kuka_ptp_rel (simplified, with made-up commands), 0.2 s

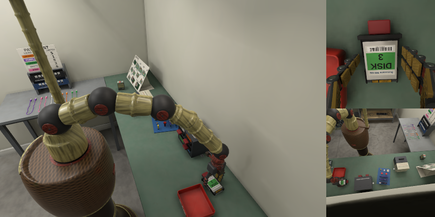R joints 4 70 20 50 0 40 66, 764 -44 29, 0 0 -100, 94 35 0, 88. Torso joints 486. Base. Camera 416 -609 1036, 8 79 -60, 99 -12 -2

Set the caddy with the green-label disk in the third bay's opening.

PTP_REL {A1 -0.59, A2 0.14, A3 0.34, A4 0.16, A5 0.00, A6 -0.63, A7 0.59}
GRIP(68.4)
